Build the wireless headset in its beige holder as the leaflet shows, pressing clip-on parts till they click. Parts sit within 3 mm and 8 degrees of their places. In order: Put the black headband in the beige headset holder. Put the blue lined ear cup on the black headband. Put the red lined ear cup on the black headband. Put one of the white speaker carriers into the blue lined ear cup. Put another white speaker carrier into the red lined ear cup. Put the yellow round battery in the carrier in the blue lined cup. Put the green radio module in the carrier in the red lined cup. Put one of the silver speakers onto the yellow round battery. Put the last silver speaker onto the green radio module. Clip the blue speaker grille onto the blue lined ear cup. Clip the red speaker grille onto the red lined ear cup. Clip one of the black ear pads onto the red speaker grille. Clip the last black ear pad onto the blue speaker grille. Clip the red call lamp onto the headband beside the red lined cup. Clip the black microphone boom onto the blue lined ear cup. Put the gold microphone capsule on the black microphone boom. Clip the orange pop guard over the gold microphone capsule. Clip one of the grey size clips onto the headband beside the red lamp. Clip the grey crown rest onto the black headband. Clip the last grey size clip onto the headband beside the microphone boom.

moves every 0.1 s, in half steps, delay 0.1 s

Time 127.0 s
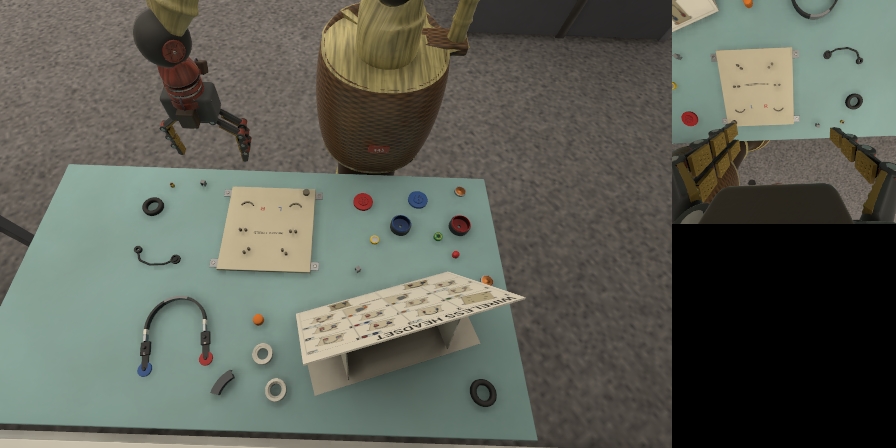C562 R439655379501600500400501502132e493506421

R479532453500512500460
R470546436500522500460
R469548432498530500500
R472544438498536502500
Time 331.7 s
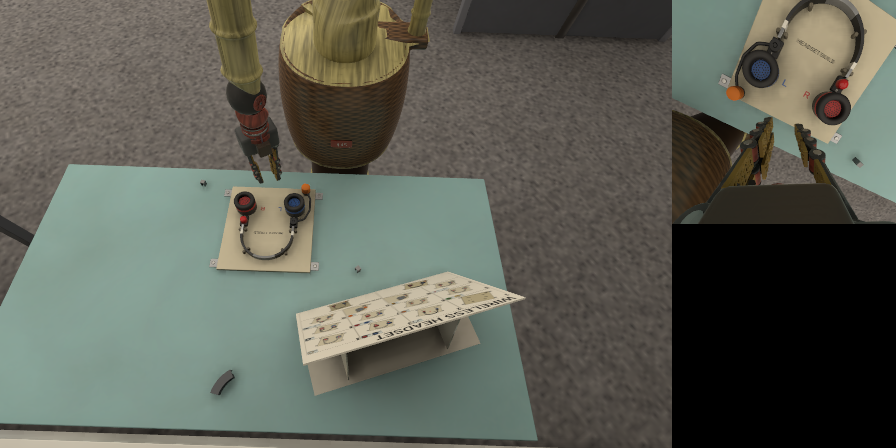C562 R461697396500600500412500452034e474524411

hold
hold
hold
hold
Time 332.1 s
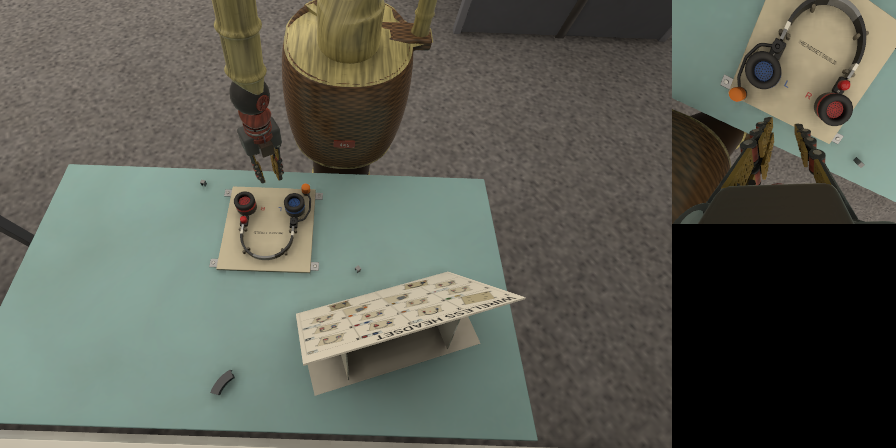C562 R462697396500600500412500452034e473525411

hold
hold
R474488505500506500493
R441482509500512500500
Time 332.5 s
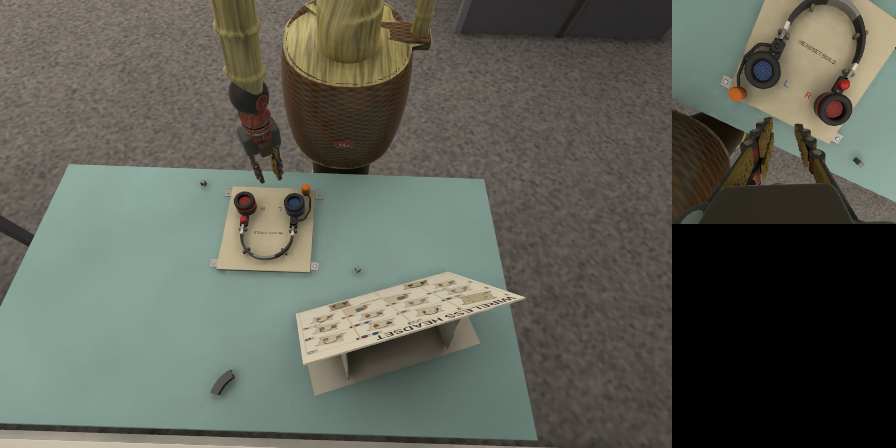C562 R462697396500600500412500452034e473525411

R413482512500524500500
R405492515500534500500
R405496513500538500500
R413498514500538502500
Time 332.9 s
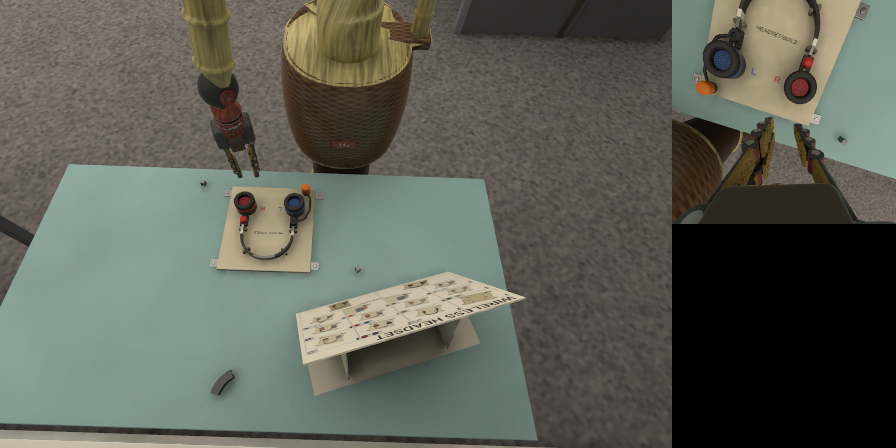C562 R444695398501600500405501469028e466524416

R419496513500540502500
R421496513500540502500
R417500511502540502500
R415508512502538502500
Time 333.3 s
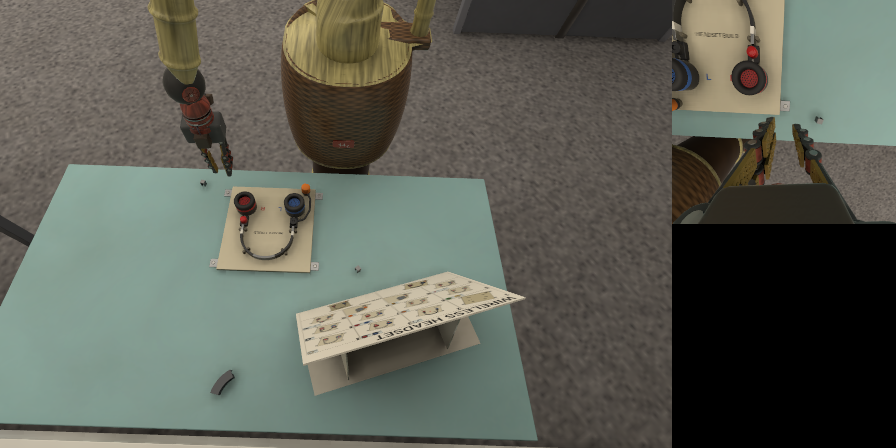C562 R427695400501600499400501497027e457526420

R421522511500536502500
R435536512500530502500
R461548507500520502500
R484552503500510502500
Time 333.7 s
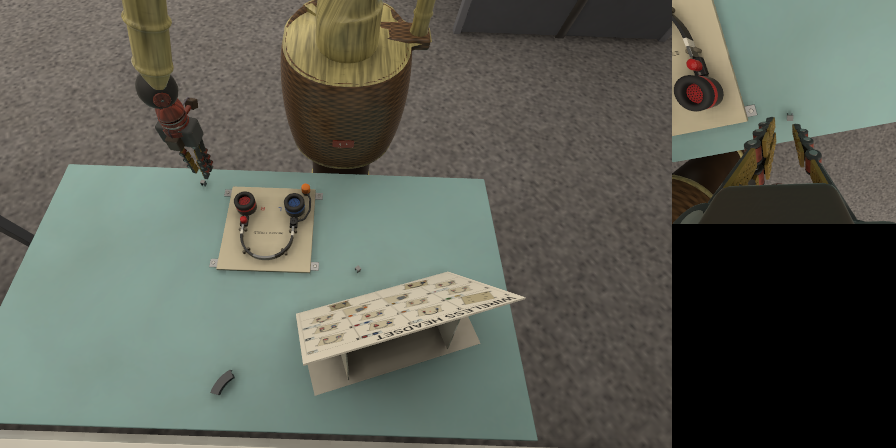C562 R411701402501600500402501520027e447533422

R500536502
R504512501498502502500
hold
hold
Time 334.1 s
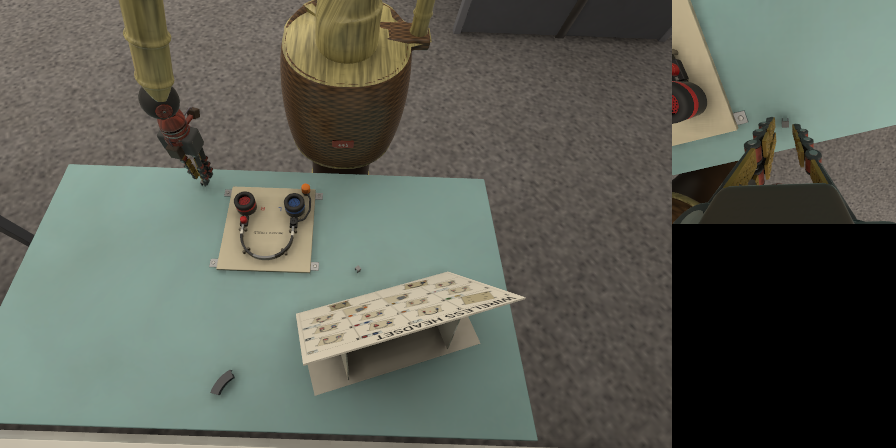C562 R410707402500600500403500524027e443540420

R498514498500498500500
R495530493500496500473
R497526494
R500508498
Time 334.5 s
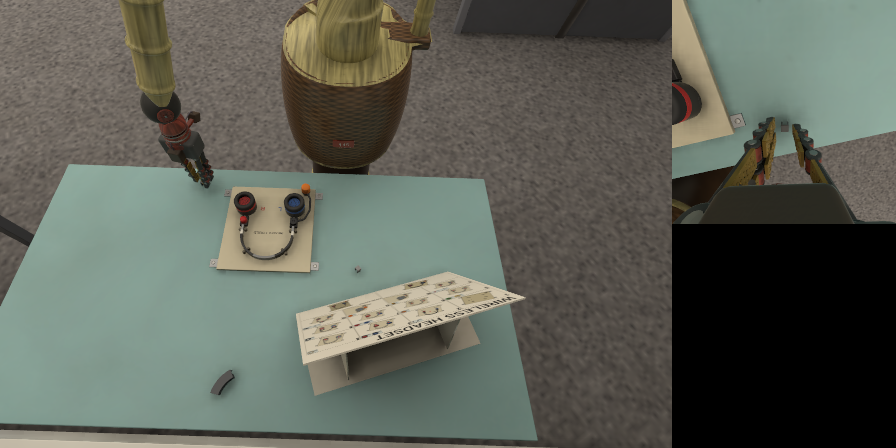C562 R410711401501600500402501522027e442543419

hold
hold
hold
hold
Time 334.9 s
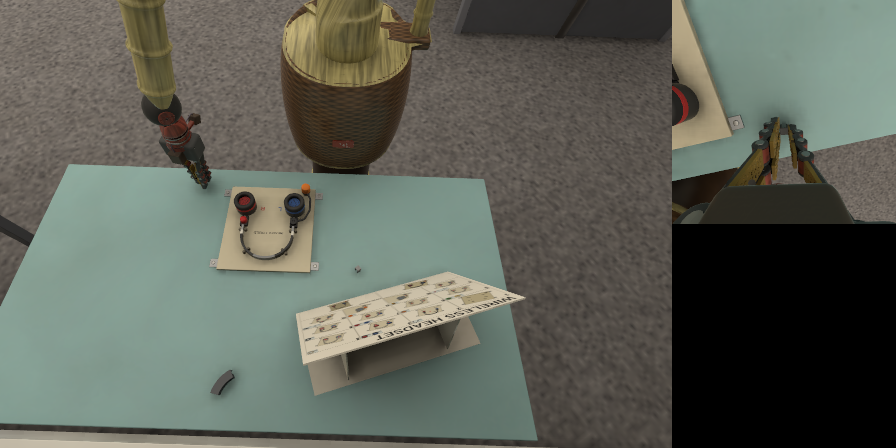C562 R410712401500600500402500522012e441544419

hold
R500492502
R502472502
R502448502
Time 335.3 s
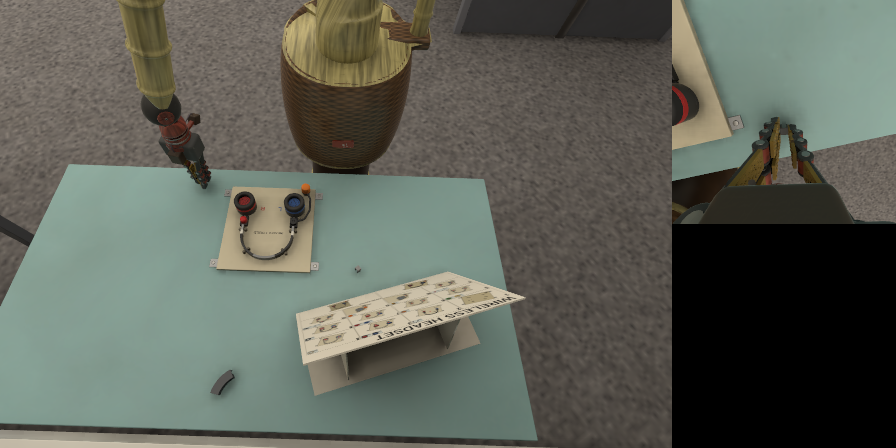C562 R410711401500600500402500522012e441544419

R504428499
R508424497500498500500
R522432478502494500500
R538448454502492500500
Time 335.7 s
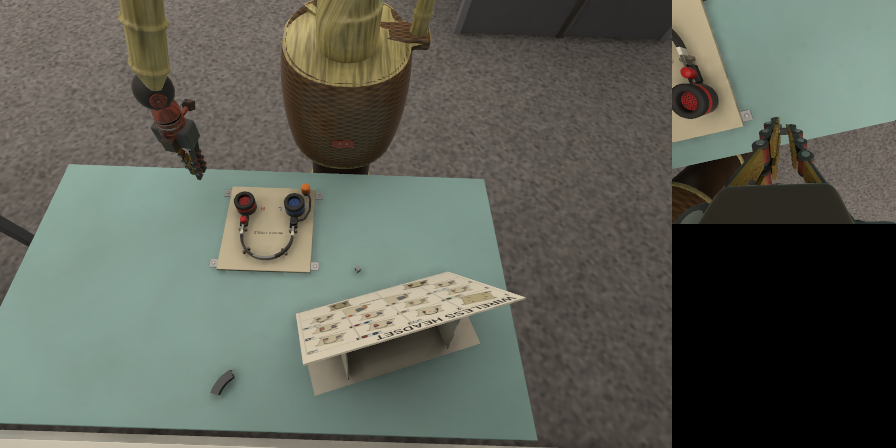C562 R410698400499600500402499521012e447534422

R555468433500490500500
R566484419500490498500
R571494414500488498500
R572496414498488498500
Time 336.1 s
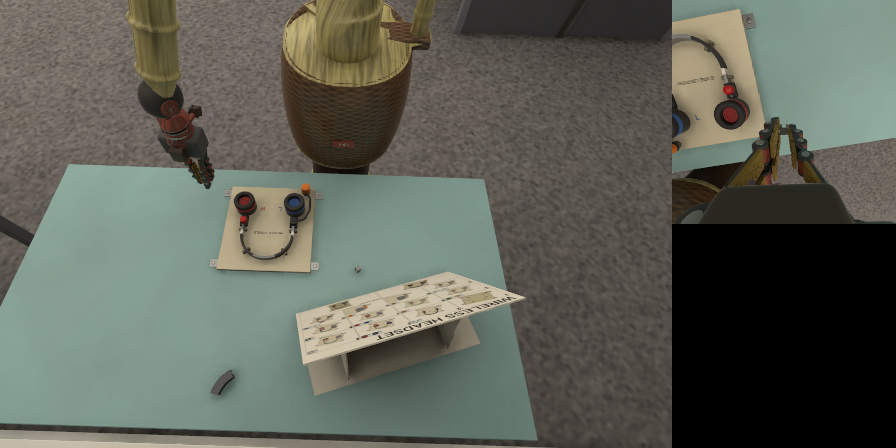C562 R422692386499600501401499514012e456528415

R572498416498488498500
R574500415498488498500
R570508418498490498500
R563518423498492498500
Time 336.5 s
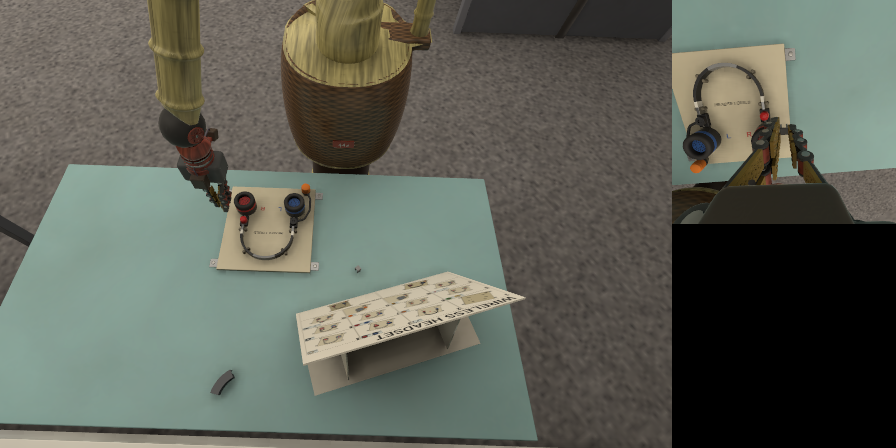C562 R436693368499600501400499506012e465528404

R545532445498494498500
R527540469
R512532490
R504514499
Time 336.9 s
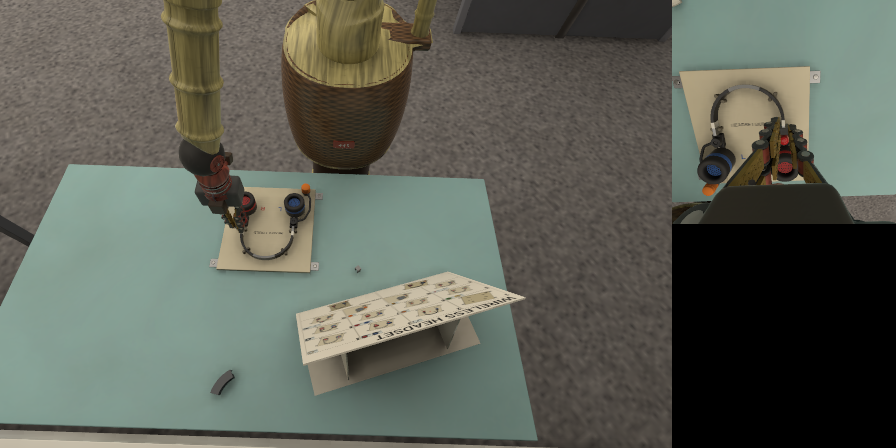C562 R444700358500600501400500502012e469534395

hold
R502498502
hold
hold
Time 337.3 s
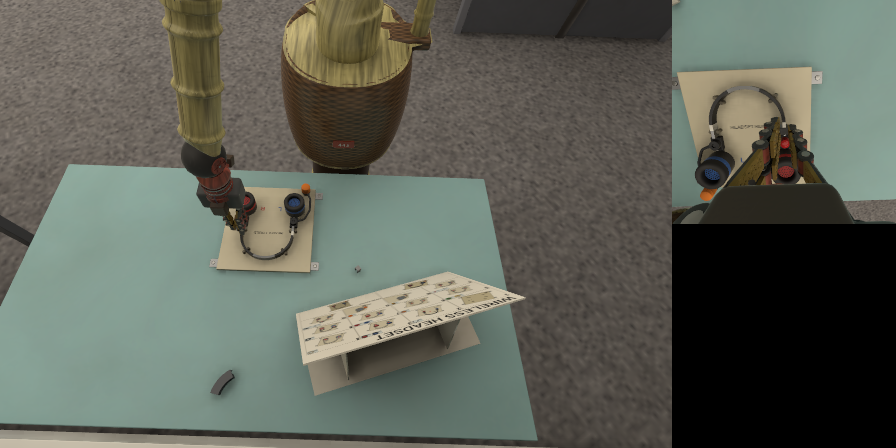C562 R444701358500600500400500502012e469536394

hold
hold
R501510508
R500522510
R502522510502500500500
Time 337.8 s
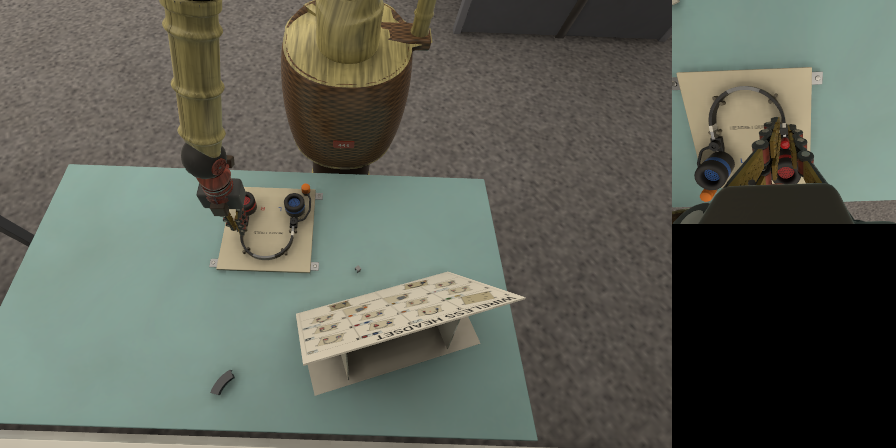C562 R444702358500600500400500502012e469536394

R501510504
R502504502500500500500
R500502502
hold
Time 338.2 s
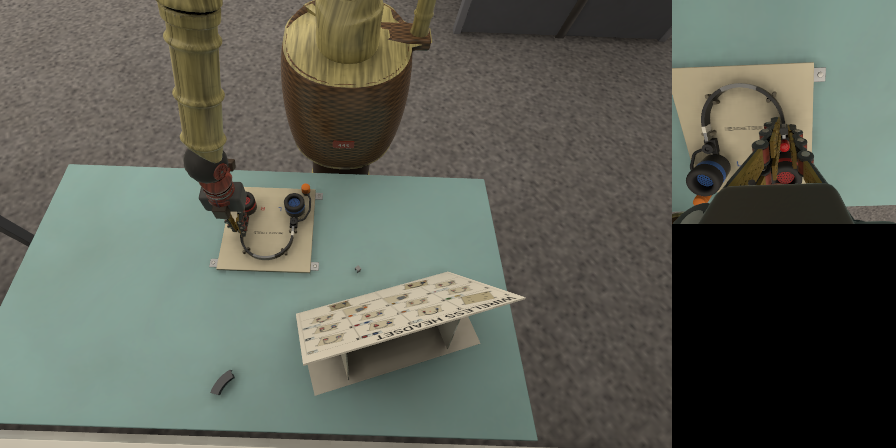C562 R444705359500600501400500502012e467539392

R501500504
R505500503
R507500503
hold
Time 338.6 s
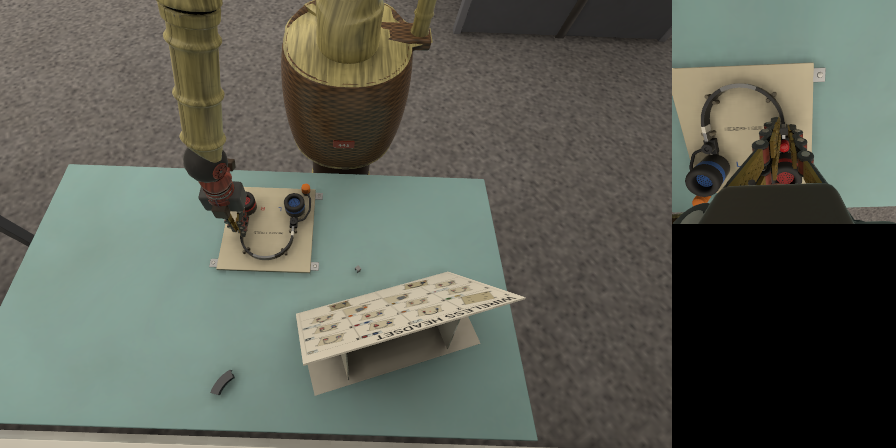C562 R444705359500600500400500502012e467539392

R505502503
R503504504
R503506504
hold
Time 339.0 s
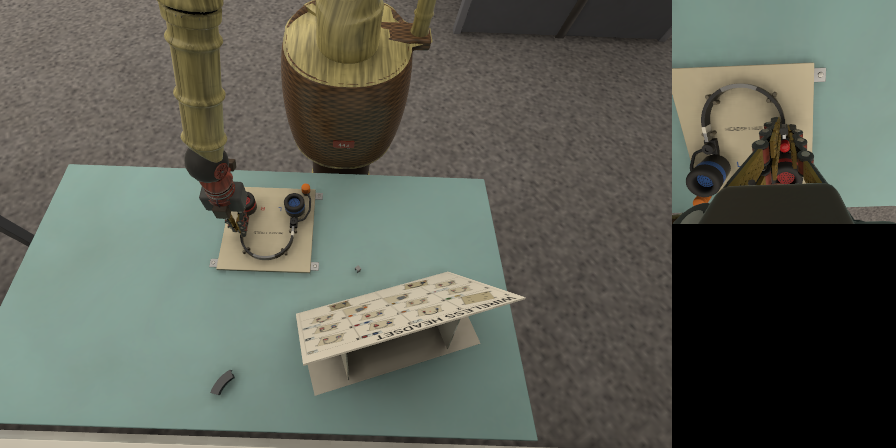C562 R444705359500600500400500502012e467539392

hold
R503502504
R503498504
hold
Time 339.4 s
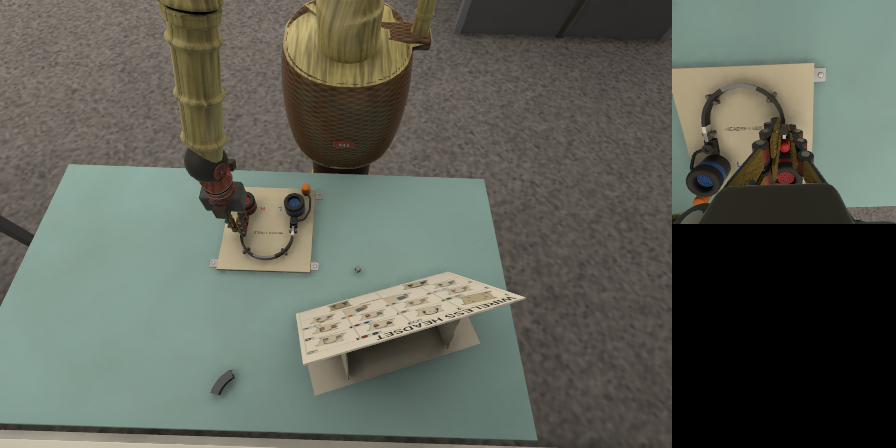C562 R444705359500600501400500502012e467539392

R505498503
hold
hold
R502498502
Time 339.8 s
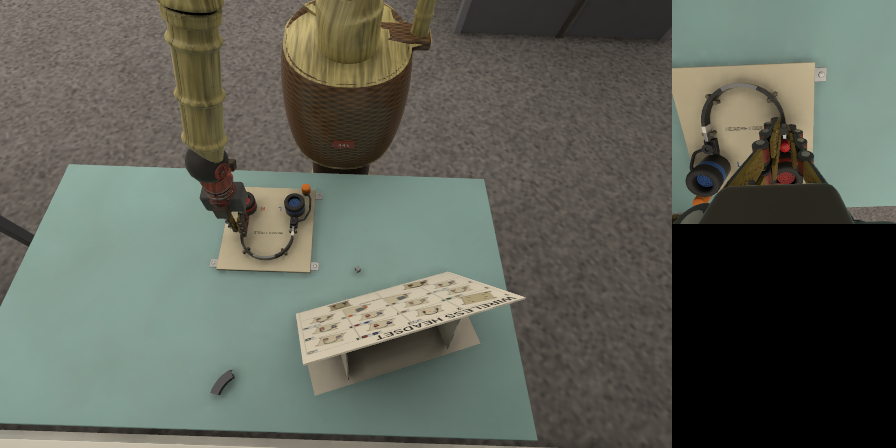C562 R444706359500600501400500502012e467539392

R500498502
R500500502
hold
hold
hold
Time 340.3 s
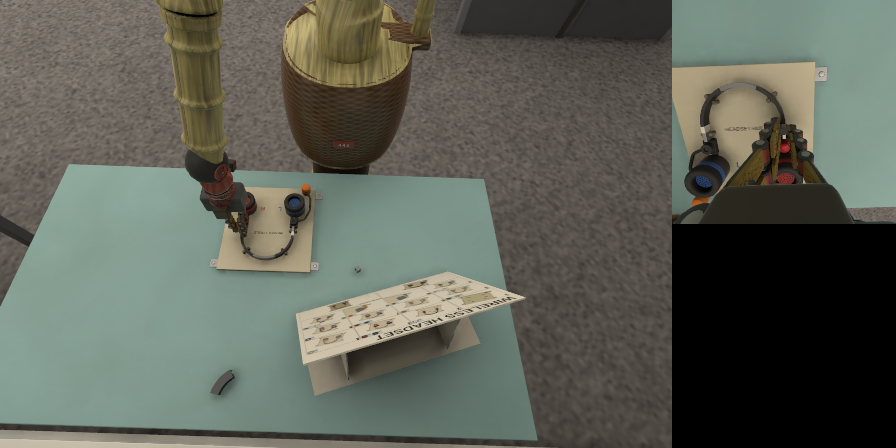C562 R444706359500600501400500502012e467540392

R502504502
R502510502
R502514502
R500512502
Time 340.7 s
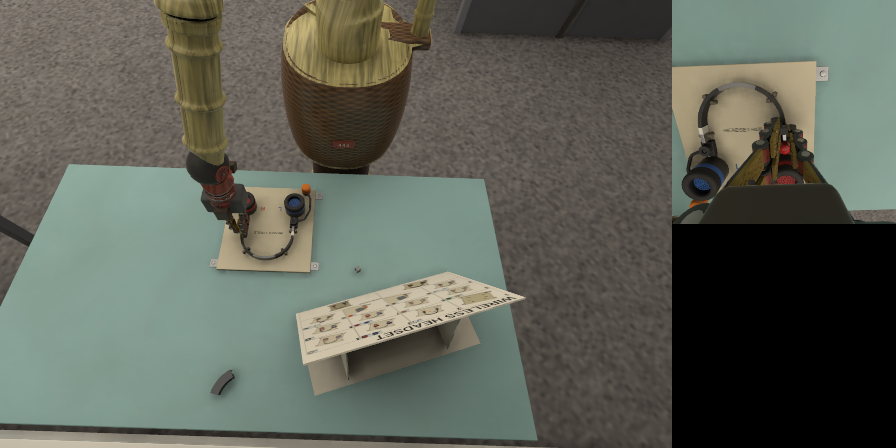C562 R444708359500600501400500502012e467541392

R500510502
R501508504
R501510504
R501514504
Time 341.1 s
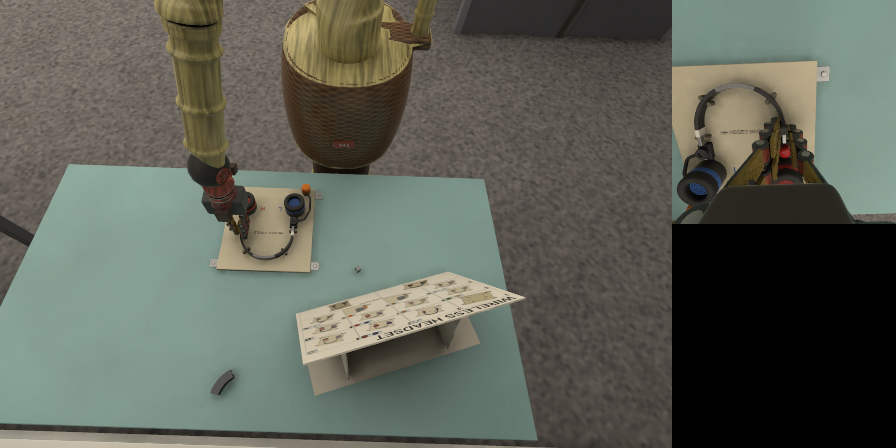C562 R444709359500600500400500502012e466543391

R501516504
hold
R501506504
R503496504
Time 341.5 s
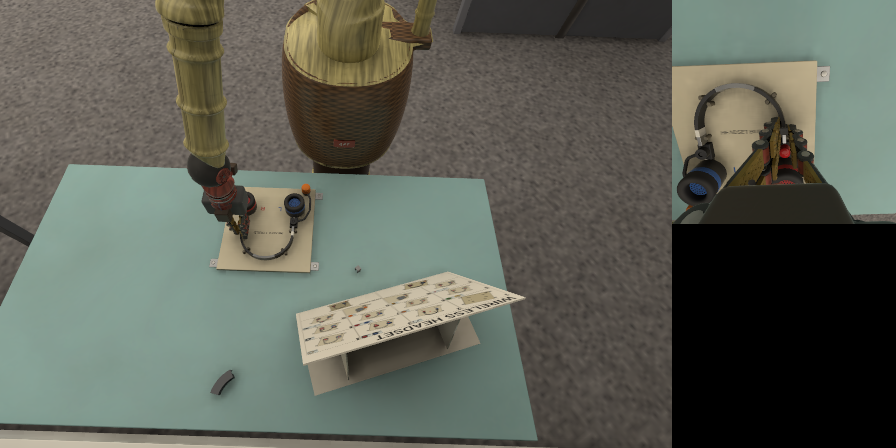C562 R444709359500600501400500502012e466543391

R501494504
R501492504
hold
hold
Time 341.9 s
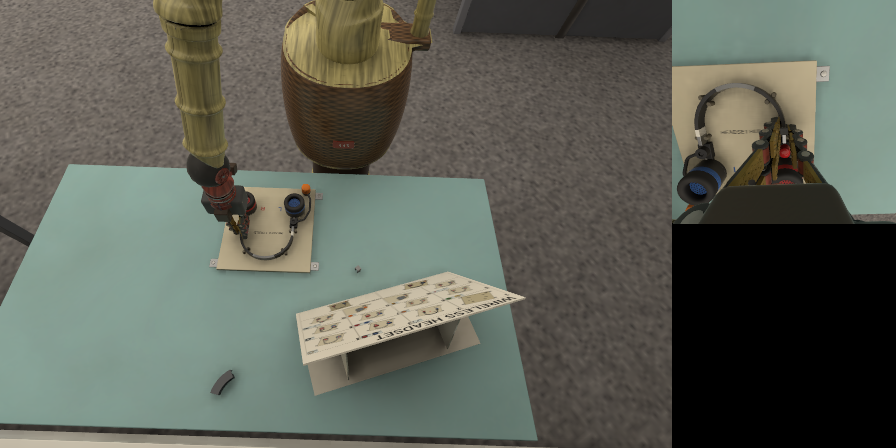C562 R444709359500600500400500502012e466542391

hold
hold
R502498502
R502500502500500500510
hold
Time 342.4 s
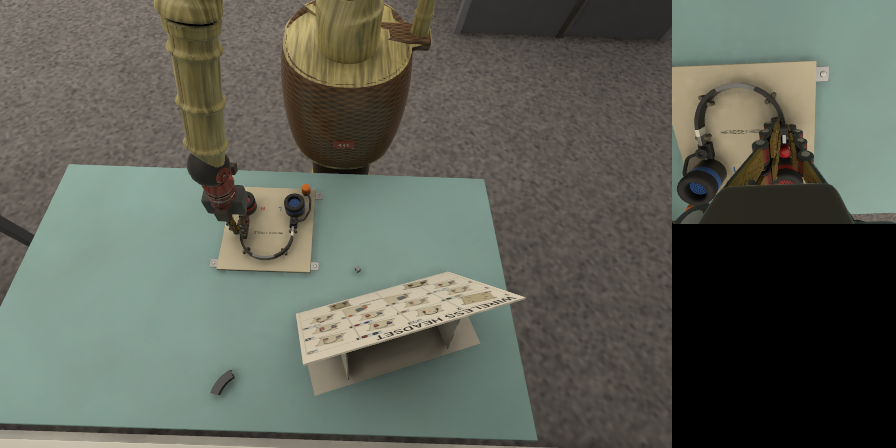C562 R444709359500600500400500502012e466542391

R500498502
hold
hold
R502496502
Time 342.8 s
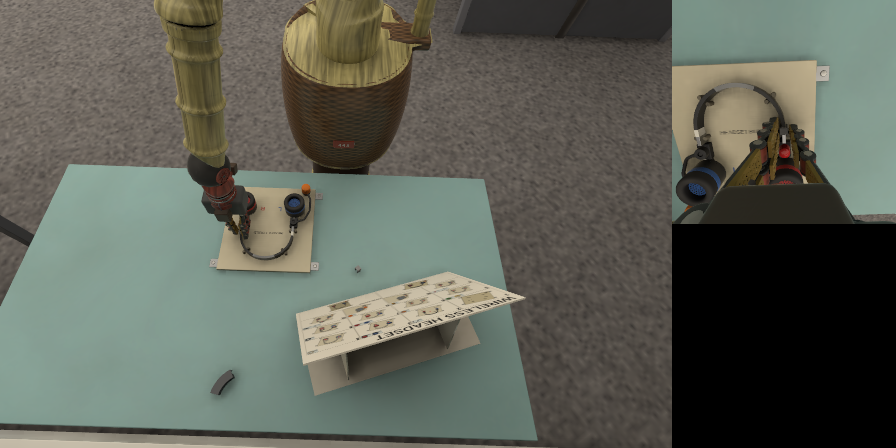C562 R444710359500600500400500502020e466543391

R502492502
R502474502
R502454500500500500515
R503440493
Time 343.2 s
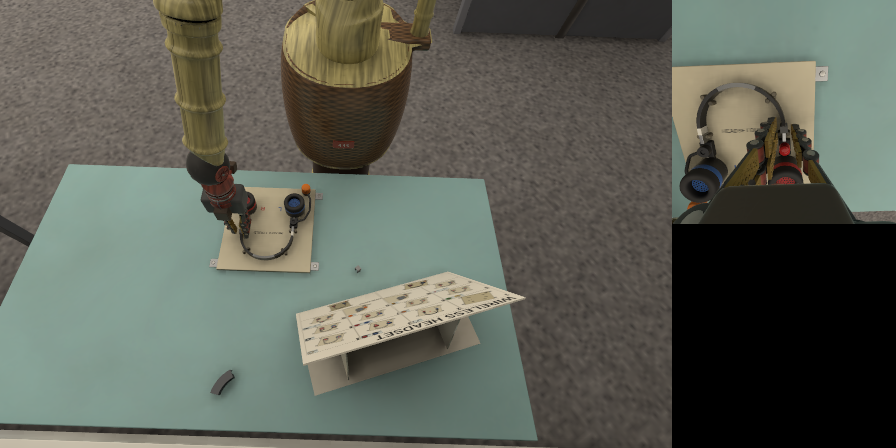C562 R444707359500600500400500502022e466541392

R503438481500502500500
R503450451500506500500
R501464418502512500500
R502480398502516500500
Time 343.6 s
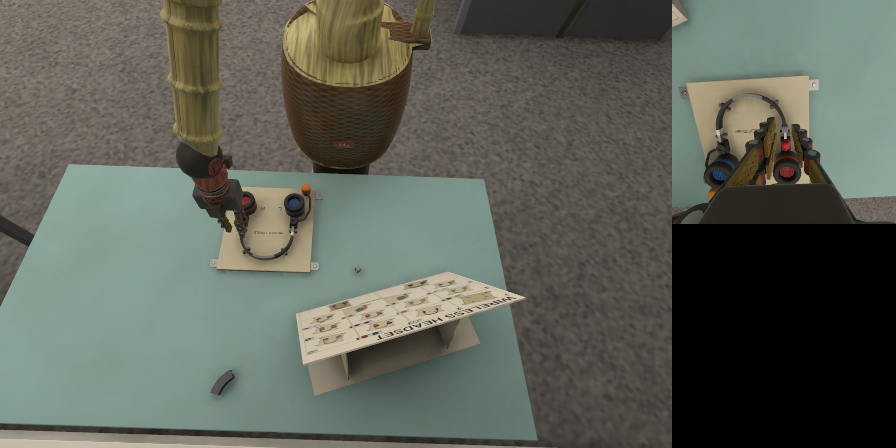C562 R444696352500600500400500505027e470534394

R500490392500520500500
R503494394498522500500
R505494395498522500500
R503494396498524500500
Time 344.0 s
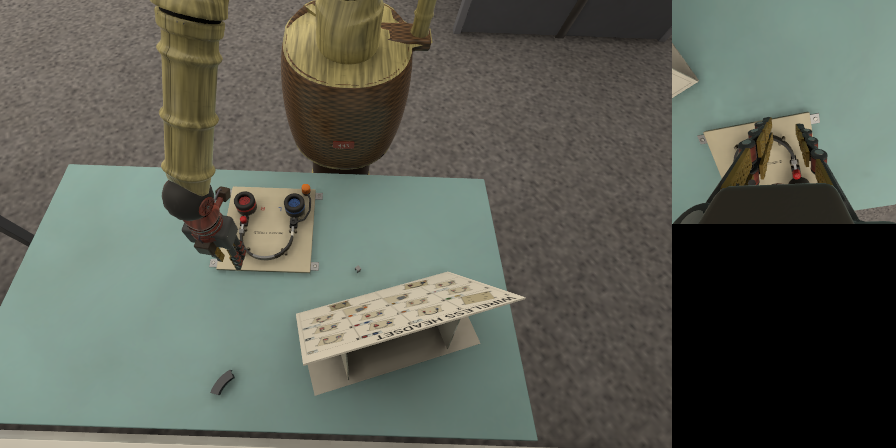C562 R444695330500600501402500520037e473539385

R503496394498524500500
R502496392498524500500
R502496392498524500500
R503496394498526500500
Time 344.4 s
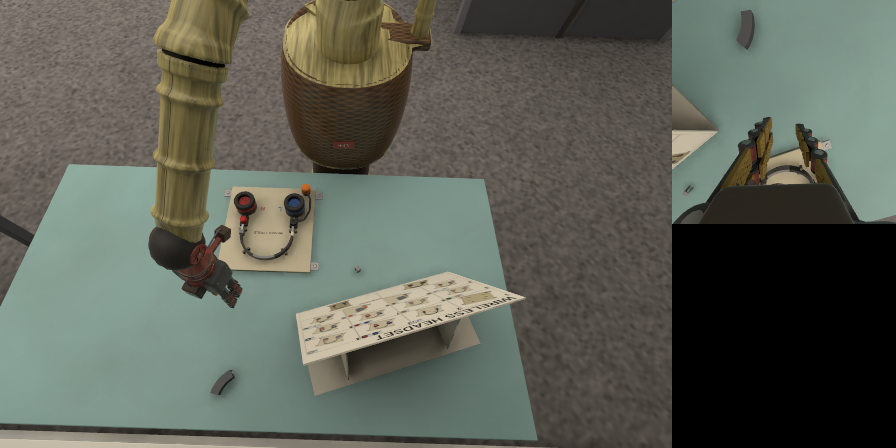C562 R444695307500600502407499536037e475548375

R503494394498524500500
R503494394496522501500
R503496396496522501500
R503502398498520500500
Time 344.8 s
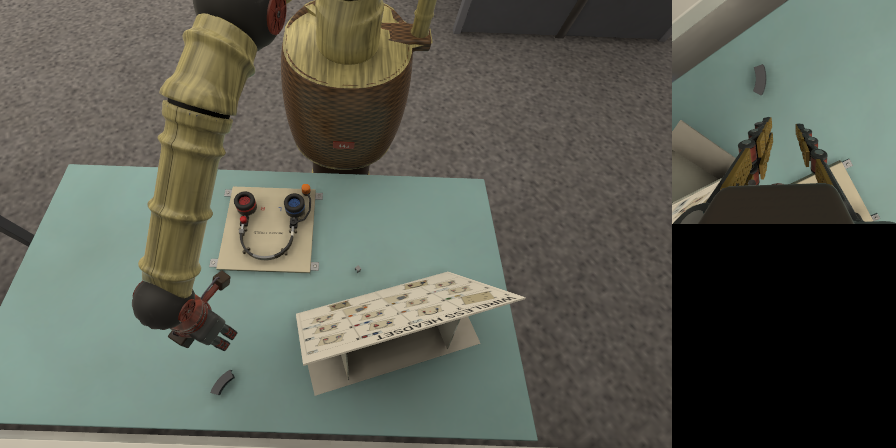C562 R445695285500600501414499551037e476561365

R502510400498518500500
R503526418498514500500
R502540443496510501500
R503550473
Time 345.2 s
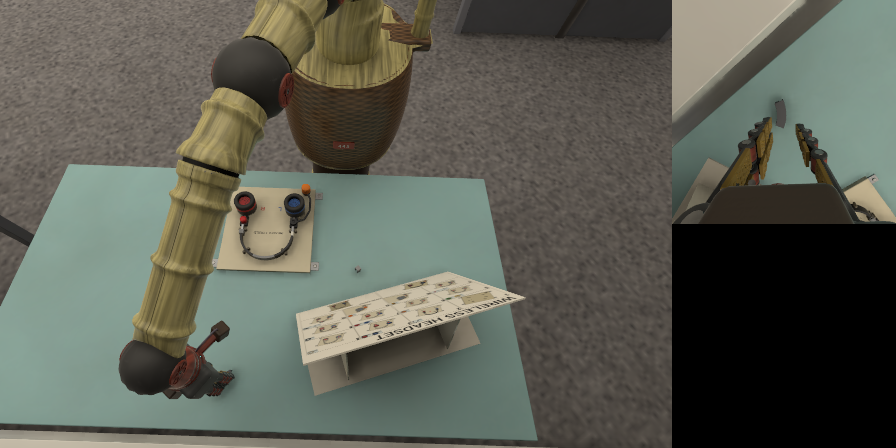C562 R445699265501600502421499561037e477582356

R503552493496502501500
R503534506
R501512506
hold
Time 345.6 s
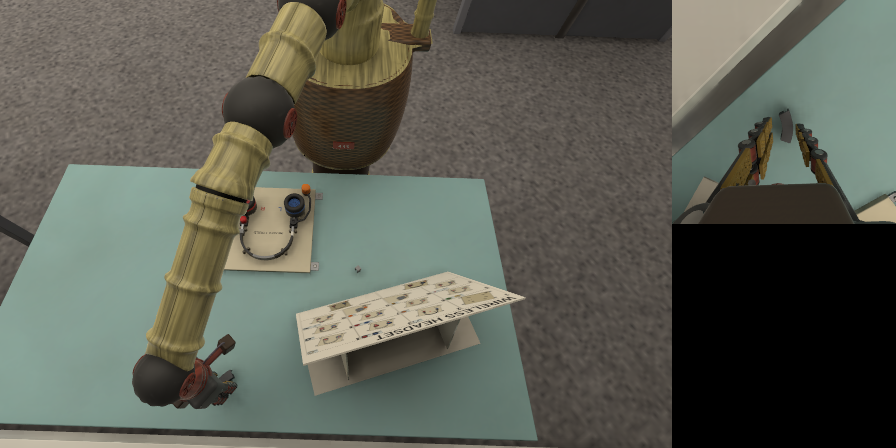C562 R445708263501600501422500563037e477596355

R503496506
hold
hold
hold
R503494508
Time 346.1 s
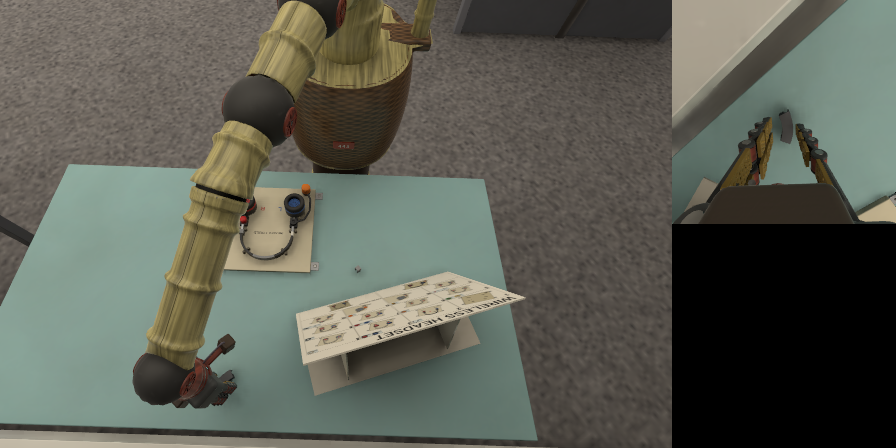C562 R445708263500600501422500562037e477596355

hold
hold
hold
hold
R501510508500498502500
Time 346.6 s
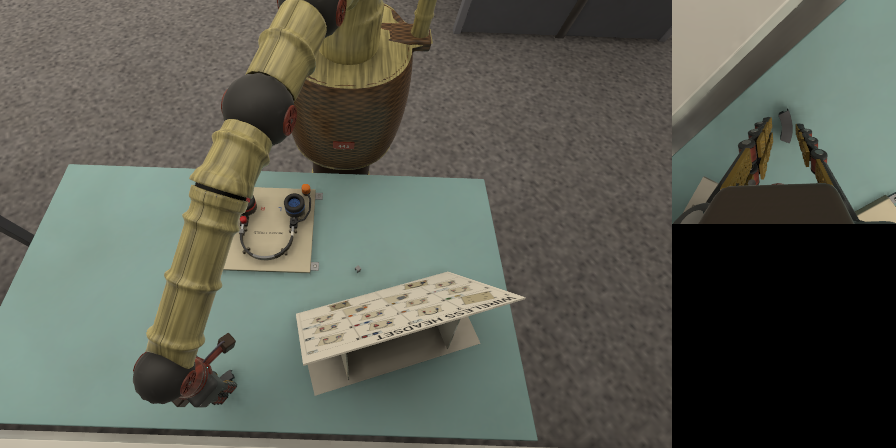C562 R445708263500600501422500562037e477595355

R498522511500496502500
R500528512
R501520506
R503510506
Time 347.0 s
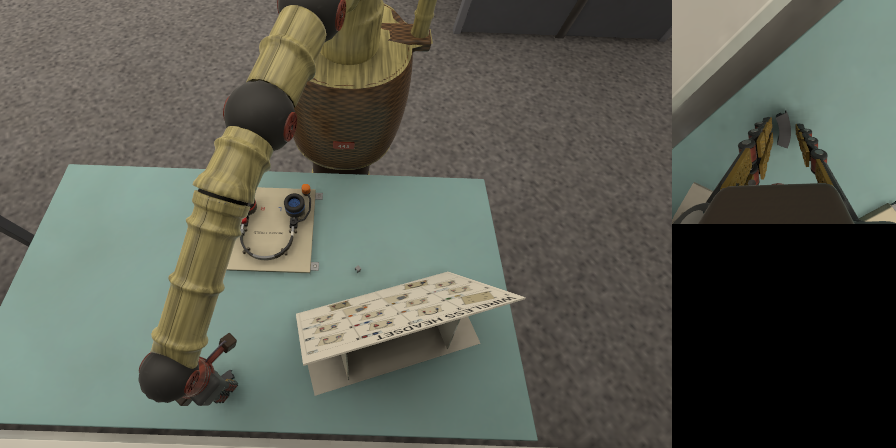C562 R444713264500600501421499561037e477599355

hold
hold
R503494506500500500463
R503496506
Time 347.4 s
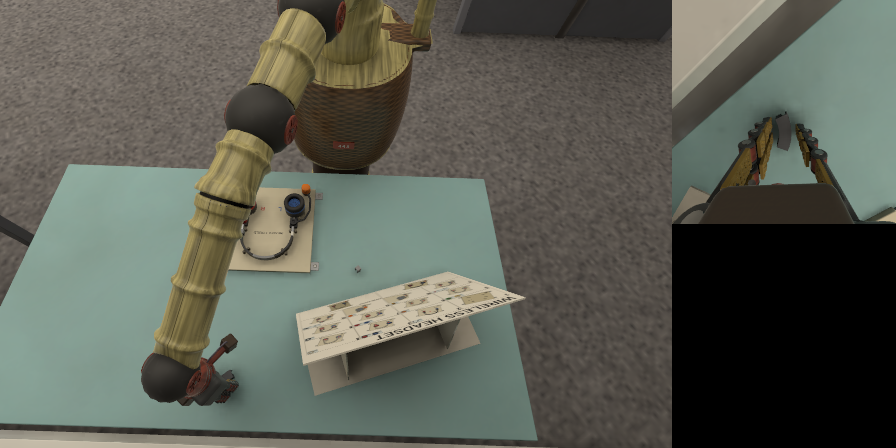C562 R444714264500600501421499561037e477600355

hold
hold
hold
hold
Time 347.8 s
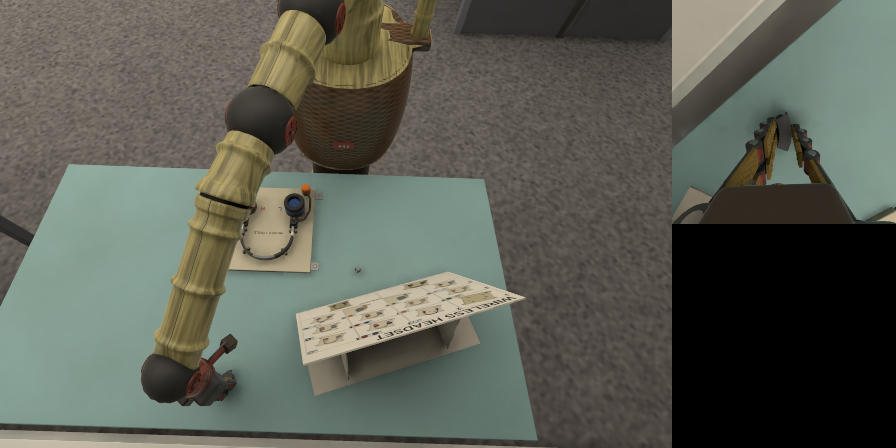C562 R444714264500600501421499561023e477601355

hold
hold
R503490506
R503470506
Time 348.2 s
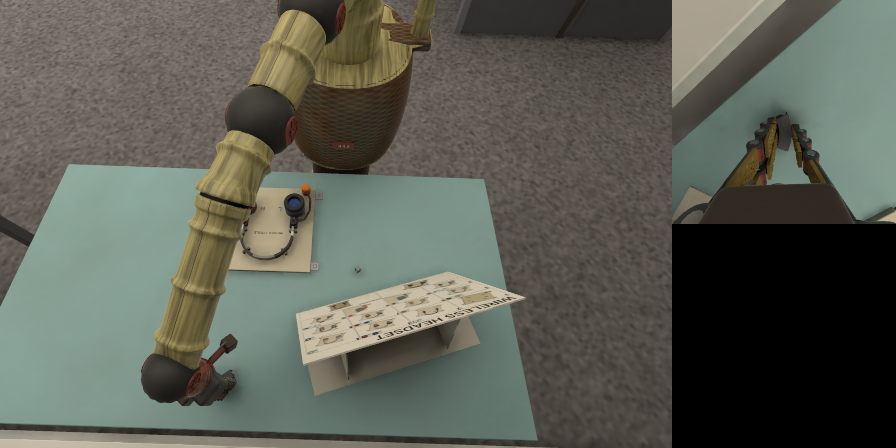C562 R444714264500600501421499561022e477601355

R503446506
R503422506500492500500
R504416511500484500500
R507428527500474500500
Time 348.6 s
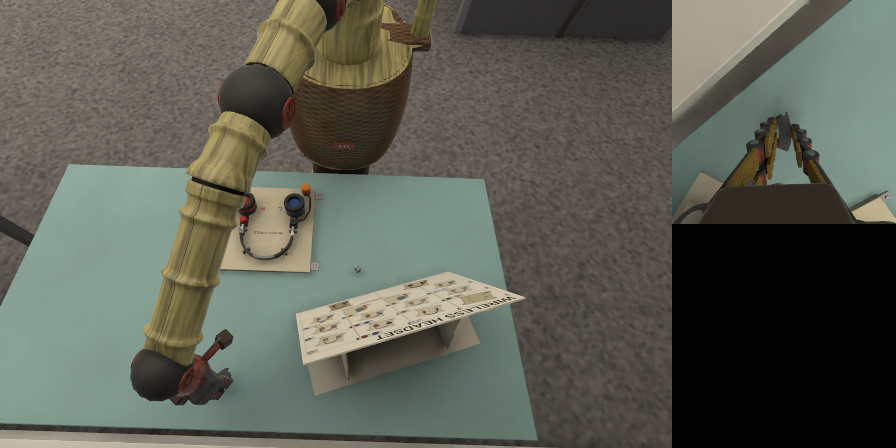C562 R444704264500600501419499558022e477591355

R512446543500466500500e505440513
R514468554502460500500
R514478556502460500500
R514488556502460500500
